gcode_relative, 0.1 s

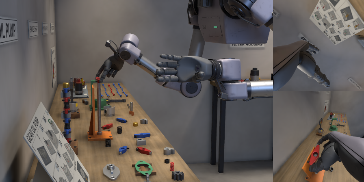R 468 -370 270, 54 7 -84, 7 -100 -4, 51, tips 15 2 125, 24 90 126, 5 45 63, -12 43 56, -28 40 51. L 294 366 373, 49 86 12, -87 49 6, 96, tips 15 12 123, 26 -105 124, 5 -106 125, -16 -106 122, -40 -102 103. Base. Camera 577 1405 504, -15 -98 -16, -99 15 0

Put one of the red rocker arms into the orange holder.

T1 G91 G1 X-0.4 Y0.3 Z-11.3 A0.0 B0.0 C0.0 S35.7
